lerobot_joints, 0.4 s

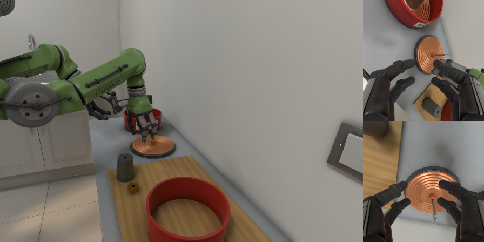R joints -35 8 48 55 132 128 55, 507 90 969, 13 4 -99, -40 92 -2, 55, tips 19 -36 146, 18 35 147, -18 34 146, -18 -34 146. L joints -8 -66 57 120 18 -83 -170, 400 178 1028, 66 0 -75, 70 -36 62, 32, tips 18 24 146, 18 -24 146, -18 -24 146, -18 24 146. Torso joints 795. Base. Camera 398 -603 1293, 32 88 -36, 94 -32 7
{"right_j1.pos": -35.1, "right_j2.pos": 7.8, "right_j3.pos": 47.6, "right_j4.pos": 54.6, "right_j5.pos": 131.7, "right_j6.pos": 128.0, "right_j7.pos": 55.0, "right_grip.pos": 43, "right_thumb_x.pos": 18.6, "right_thumb_y.pos": -35.7, "right_thumb_z.pos": 146.3, "right_index_x.pos": 18.4, "right_index_y.pos": 34.9, "right_index_z.pos": 146.6, "right_middle_x.pos": -18.4, "right_middle_y.pos": 34.2, "right_middle_z.pos": 146.5, "right_ring_x.pos": -18.4, "right_ring_y.pos": -34.2, "right_ring_z.pos": 146.5, "left_j1.pos": -7.7, "left_j2.pos": -65.6, "left_j3.pos": 57.0, "left_j4.pos": 119.8, "left_j5.pos": 18.4, "left_j6.pos": -83.1, "left_j7.pos": -169.5, "left_grip.pos": 25, "left_thumb_x.pos": 18.4, "left_thumb_y.pos": 24.1, "left_thumb_z.pos": 146.4, "left_index_x.pos": 18.4, "left_index_y.pos": -23.6, "left_index_z.pos": 146.4, "left_middle_x.pos": -18.4, "left_middle_y.pos": -23.7, "left_middle_z.pos": 146.4, "left_ring_x.pos": -18.4, "left_ring_y.pos": 23.6, "left_ring_z.pos": 146.4, "t1.pos": 795.1, "forward.pos": 0.0, "left.pos": 0.0, "turn_left.pos": 0.0}

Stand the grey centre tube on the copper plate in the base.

{"right_j1.pos": -28.5, "right_j2.pos": -10.6, "right_j3.pos": 66.9, "right_j4.pos": 58.5, "right_j5.pos": 121.0, "right_j6.pos": 146.0, "right_j7.pos": 35.1, "right_grip.pos": 44, "right_thumb_x.pos": 18.6, "right_thumb_y.pos": -36.4, "right_thumb_z.pos": 146.2, "right_index_x.pos": 18.4, "right_index_y.pos": 35.1, "right_index_z.pos": 146.6, "right_middle_x.pos": -18.4, "right_middle_y.pos": 35.0, "right_middle_z.pos": 146.5, "right_ring_x.pos": -18.4, "right_ring_y.pos": -35.0, "right_ring_z.pos": 146.5, "left_j1.pos": -7.8, "left_j2.pos": -65.6, "left_j3.pos": 57.0, "left_j4.pos": 119.8, "left_j5.pos": 18.2, "left_j6.pos": -83.1, "left_j7.pos": -169.4, "left_grip.pos": 25, "left_thumb_x.pos": 18.4, "left_thumb_y.pos": 24.1, "left_thumb_z.pos": 146.4, "left_index_x.pos": 18.4, "left_index_y.pos": -23.6, "left_index_z.pos": 146.3, "left_middle_x.pos": -18.4, "left_middle_y.pos": -23.6, "left_middle_z.pos": 146.3, "left_ring_x.pos": -18.4, "left_ring_y.pos": 23.6, "left_ring_z.pos": 146.3, "t1.pos": 795.1, "forward.pos": 0.1, "left.pos": 0.1, "turn_left.pos": 0.0}
